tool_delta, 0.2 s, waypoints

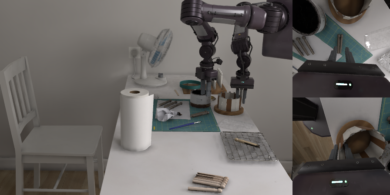R 482 632 1918, -1 100 1, -99 -1 12, 21. L 292 570 1855, 0 100 0, 54 0 -84, 25. Base. Camera 687, 0 31 95, 100 0 0

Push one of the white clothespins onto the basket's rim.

R500500496500500500500 L497500503500500500494 B500500500
